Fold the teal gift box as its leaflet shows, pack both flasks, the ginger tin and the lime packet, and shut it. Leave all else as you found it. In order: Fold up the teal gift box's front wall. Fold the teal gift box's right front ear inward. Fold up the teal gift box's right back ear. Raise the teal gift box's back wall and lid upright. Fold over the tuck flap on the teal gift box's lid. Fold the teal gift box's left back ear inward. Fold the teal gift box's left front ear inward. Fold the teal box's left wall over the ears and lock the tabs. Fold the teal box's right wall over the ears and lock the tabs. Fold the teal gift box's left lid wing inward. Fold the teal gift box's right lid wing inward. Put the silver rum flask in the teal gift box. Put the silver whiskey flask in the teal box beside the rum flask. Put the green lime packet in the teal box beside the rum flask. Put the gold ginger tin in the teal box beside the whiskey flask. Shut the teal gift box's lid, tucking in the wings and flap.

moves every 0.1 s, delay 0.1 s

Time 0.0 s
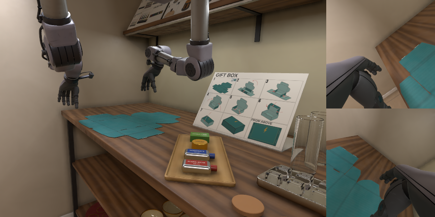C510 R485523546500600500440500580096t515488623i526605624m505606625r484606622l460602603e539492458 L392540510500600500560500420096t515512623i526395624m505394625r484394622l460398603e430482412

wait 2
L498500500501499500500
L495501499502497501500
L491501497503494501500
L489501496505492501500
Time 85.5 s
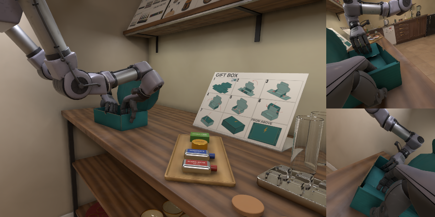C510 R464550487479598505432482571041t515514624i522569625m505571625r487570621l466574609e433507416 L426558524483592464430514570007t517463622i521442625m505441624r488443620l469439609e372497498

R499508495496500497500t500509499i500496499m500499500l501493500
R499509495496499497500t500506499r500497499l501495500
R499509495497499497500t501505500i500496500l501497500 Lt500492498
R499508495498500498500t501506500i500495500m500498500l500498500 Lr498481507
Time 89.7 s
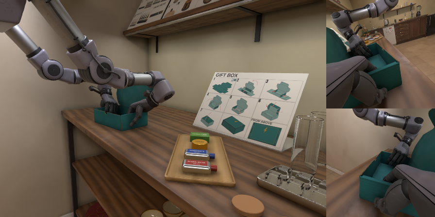C510 R467557484461589477432489572004t516536622i521554625m505556624r488558621l469562609e448496427 L426558524483592464429514569006t517463622i521442625m505441624r488443620l469439609e372497498

L493504493498494503500t499506501i501488499m500489501r497467505l498491501
Ri499490496r500498500l500501500 L495498495498493502500t498513502i502483499m500487501r496460502l498489501
L498490497500492499500t499519503i501485501m500487501r497469499l498488500
L500477503504490491500t499519502i501488501m500488500r499492497l498489500
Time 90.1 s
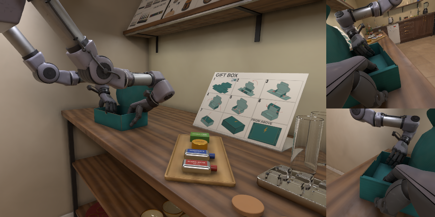C510 R467557484461589477432489572004t515536622i521555625m505556624r488557621l469562609e448497427 L425557522486592464424513564029t515472623i523427624m505428625r485407624l467428610e369501496

L498469503507488485500t500516501i501490501m500489500r501507498l498489500
L496466502508487482500t500513500i501490500m500489500r501508499l498492500
L495469506507486481500t500509500m500492500
Rr500498499 L485474522506483482500
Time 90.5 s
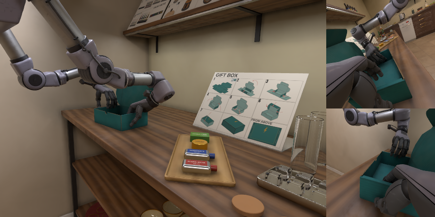C510 R467557484461589477432489572004t515536622i521555625m505556624r488557621l469562609e448496427 L427543525513596474418525552064t515492625i524413625m505413625r485410621l464414610e355508490

L475479537505481485500r500501500l500499500
L470484542504482490500l500499500
L473486545503483492500l500498499
L491488552502486492500
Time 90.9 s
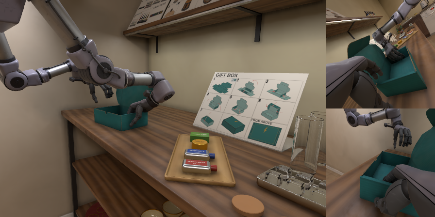C510 R467557484461589477432489572004t515536622i521555625m505556624r488556621l469562609e448496427 L419534541536593488413538532070t515496625i524412625m505411625r485411621l463412610e332508494

L509493556501489492500
L524503550500493494500l500499500
R492514492 L530512533500496497500
L532511506
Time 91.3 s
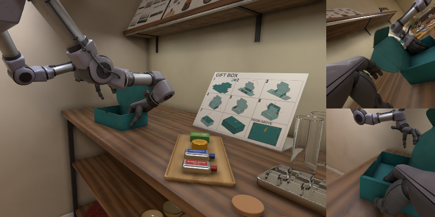C510 R467557484461589477432489572004t515536622i521555625m505556624r488556621l469562609e448496427 L425533563546589494414546519070t515496625i524412625m505411625r485411621l463411609e333502506

L521506483
L493502468
L472500463500500500500
L469502468i500499501
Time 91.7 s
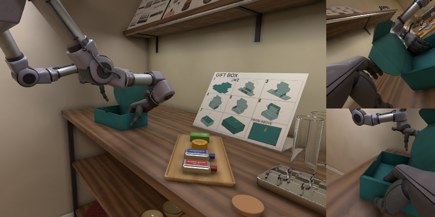C510 R467557484461589477432489572004t515536622i521555625m505556624r488556621l469562609e448496427 L429534556546589495413546519070t515496625i524412625m505411625r485411621l463411609e340504502

L478503477
L487503487
hold
hold
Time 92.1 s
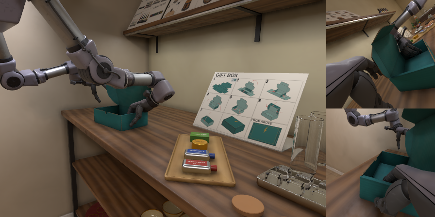C510 R467557484461589477432489572004t515536622i521555625m505556624r488556621l469562609e448496427 L422535548547588495414547519070t515496625i524410626m505411625r485411621l463411609e327507496

L496509484494501495500t500502500i500499500m500498500r500498500l500498499
L496515470488501491500t500505500i500495499m500495500r500495500l499495498
L502512466488500492500t500509500i501489499m500492500r499491500l499493498
L512504471491500494500t500510500i501487499m500490500r499490500l499494498
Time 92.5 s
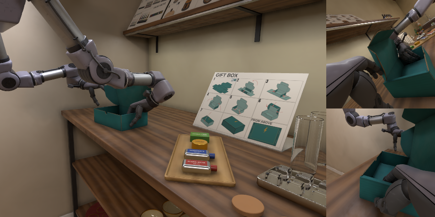C510 R467557484461589477432489572004t515536622i521555625m505556624r488556621l469562609e448496427 L422538540553583486418555513077t515499625i525408626m505407625r485407622l462407608e324508493

L520499477493500495500t500510499i502485497m500489500r499490500l498493496
L525497484493500495500t500507498i501487496m500492500r499492500l499494497
L528497494494500496500i501490496m500495500l499495497
L527497503496500497500i501495498
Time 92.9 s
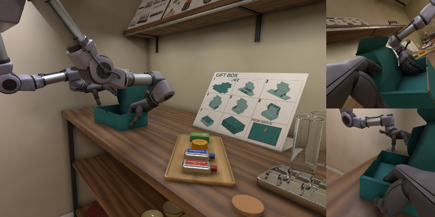C510 R467557484461589477432489572004t515536622i521555625m505556624r488557621l469562609e448496427 L431537532560577477422563506096t515511623i526392623m505396625r484395622l461400605e329511486

R492513492494500505500 L521499506497500498500i500502501
L511501504499501500500i499505503m500498500
L493501491504505508500
L477500475508509516500r500498500
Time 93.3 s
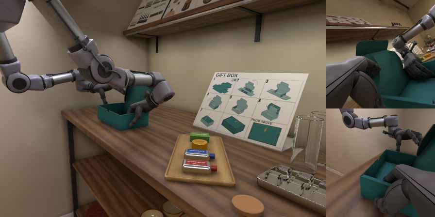C510 R467557484459588476432489573004t516536622i521555625m505556624r488555620l469562609e449496428 L439536534561575475423564505096t515512623i526392623m505394625r484395622l461401605e338510488

L470500467510512520500
L469498466511513521500
L470497467511512521500
L473498469510511519500m500501500l500498499
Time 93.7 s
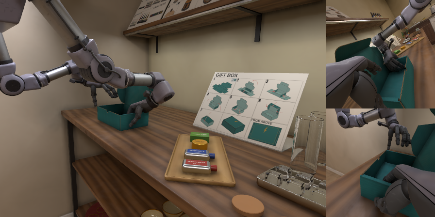C510 R466557484459588475432489572004t516536622i521555625m505556624r489555620l469562609e449495428 L426535521534592480412538527096t515512623i526394624m505393625r484393622l461401605e337512480

L482499480506507512500r500501500l499496498
L492500492502503505500
hold
hold
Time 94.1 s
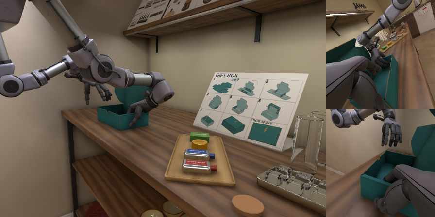C510 R466557484460588475432489572004t516536622i521556625m505556624r489555620l469562609e449495428 L420535515519597485410524537096t515512623i526394624m505394625r484394622l460398603e341514472

hold
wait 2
L497500499
hold
L498501498
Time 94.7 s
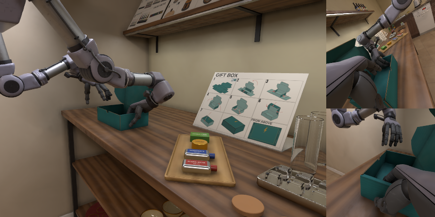C510 R466557484460588475432489572004t516536622i521556625m505556624r489555620l469562609e449495428 L419534515519597485410523537096t515512623i526394624m505394625r484394622l460397603e341514473

hold
hold
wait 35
Rt501509497i499492497 L505510506505506506500
Rt500503499i500498499m500499500 L512519513511512512500
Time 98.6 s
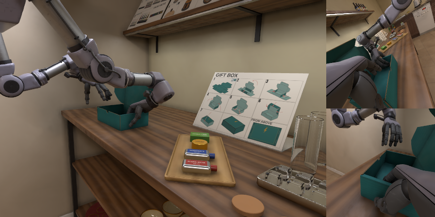C510 R466557484460588475432489572004t516536622i521556625m505556624r489555620l469562609e449495428 L419535515519597485410523537096t515512623i526394624m505394625r484394622l460397603e341514473

Rt500499500i500501500m500501500 L515522513513514515500
Rr500501500l500501500 L510524509512514515500
R495511491i500501500m500502500r500502500l500502500 L506531504509511511500
Rt500499500i500501500r500503501 L503536501506507507500
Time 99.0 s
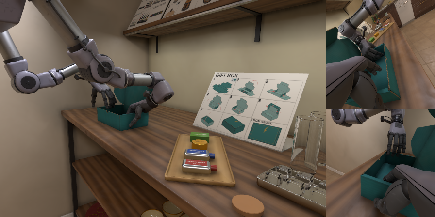C510 R466557484460588475431489572007t516534623i521557625m505557624r489554620l469563609e448495428 L424544521499600500417499555096t515512623i526394624m505394625r484394622l460397603e361510473

Rt500497500i500503500m500504500r500505501l499504500 L499532498
R495510492497502504500t500491501i501509500m500508501r499509501l499507500 L499521498
R496504493501506500500t499488501i501513500m500512501r499517502l498510500 L497516497
R497497494506510496500t499486501i501514500m500513501r498523502l498510500 L496513496
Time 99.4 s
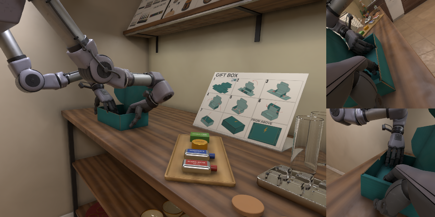C510 R466558484461589476431489572016t516531623i522561625m505562624r488557619l468568609e448496428 L425556522493600505420491560096t515512623i526394624m505394625r484394622l460397603e364509472

R498487496510512493500t500487501i501512500m500513501r498519501l498510500 L495513495
R502476500514512493500t500487501i501511500m500512501r499513500l498511500 L494516495
R502469499518513492500t500488500i501511500m500511500r499508500l498509501 L492519494
R501468498519513492500t500488500i501511500m500511500r499508500l498507500 L492518494
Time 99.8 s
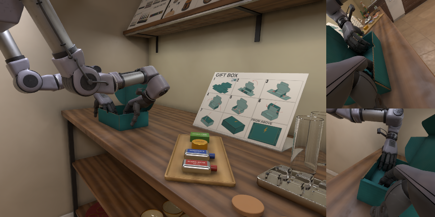C510 R466552484468595495442485580049t515514624i523578625m505578626r486582621l465582609e438506415 L424559521496600505420494560096t515512623i526394624m505393623r484394622l460397603e362510472

R506469493519514492500t500493500 Lm500500503
R524475480517517493500t500498500r500503500l499502499 Lm500501504
R539481468515519495500 L494516493
R543484464512518496500l499502499 Li500502501m500503505
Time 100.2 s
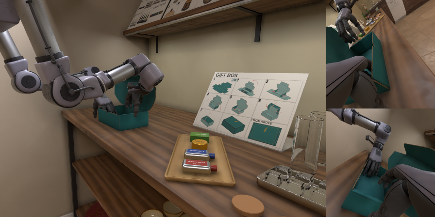C510 R472539482483595526457469585071t515503624i524589625m505589626r485590621l464587610e433512398 L424559521499600504420497560096t515512623i526393624m505392623r484394622l460397603e360511472

R542487470508516498500
R546490486508514499500
R550493502508511499500 Lm500501504
R546498519506507500500 Li500499500
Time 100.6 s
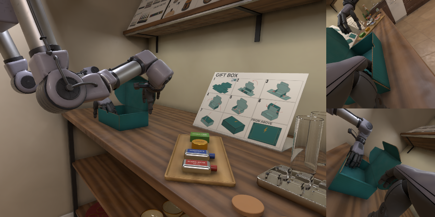C510 R492533472495590542477458588070t515504624i524589625m505589626r485590621l464586610e445510375 L424559521500600504420498559096t515512623i526395625m505393624r484394622l460397603e359511472

R534503528504504500500 Lm500501504
R507505530
R485505521
R471504499
